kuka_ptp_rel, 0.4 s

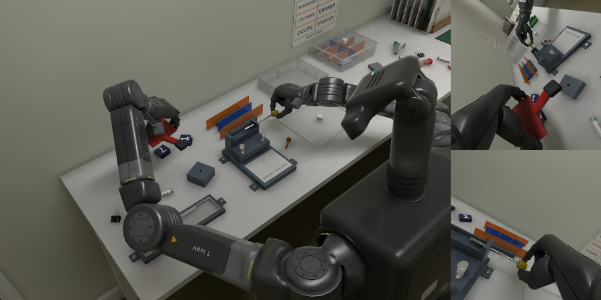R joints 66 51 -50 118 33 -71 61, 590 -199 80, 34 16 -93, 94 -5 34, 5, tips 15 32 124, 16 59 126, 6 44 64, -10 42 57, -22 41 51. L joints 92 28 -47 63 84 -87 -58, 665 172 156, 28 6 -96, -13 99 2, 86, tips 15 7 124, 24 -95 126, 6 -94 125, -10 -43 56, -22 -41 51. Torso joints 170. Base. Camera -125 517 869, 59 -42 -69, -61 -79 -5

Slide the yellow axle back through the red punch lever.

R: PTP_REL {A1 -0.65, A2 4.10, A3 1.32, A4 -0.37, A5 2.42, A6 2.87, A7 -2.93}
R: GRIP(0.0)
R: SET_middle({middle_x 0.1, middle_y 1.1, middle_z -1.1})
R: SET_ring({ring_x -0.4, ring_y 1.2, ring_z -1.0})
R: SET_little({little_x -0.3, little_y 0.8, little_z -1.0})
L: PTP_REL {A1 0.62, A2 -5.82, A3 -3.30, A4 5.20, A5 0.49, A6 -1.65, A7 9.17}
L: GRIP(71.4)
